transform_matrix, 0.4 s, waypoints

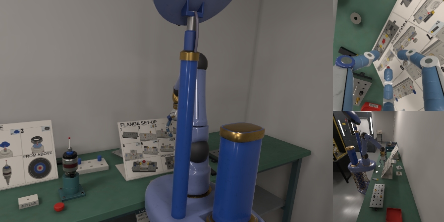R 396 -139 203, 4 0 -100, 100 -6 4, 38, tips 0 -27 146, 24 13 147, -24 13 147. Base. Camera -664 606 641, 82 -52 -23, -53 -85 5
matrix: 0.057 0.998 0.036 0.396 0.998 -0.057 0.005 -0.139 0.007 0.036 -0.999 0.203; gripper: 0.038; thumb: 0.000 -0.027 0.146; index: 0.024 0.013 0.147; middle: -0.024 0.013 0.147
base: 0.000 0.000 0.000

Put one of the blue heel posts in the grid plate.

matrix: 0.039 0.998 0.040 0.427 0.999 -0.040 0.023 0.004 0.025 0.039 -0.999 0.217; index: 0.023 0.013 0.147; middle: -0.024 0.014 0.147
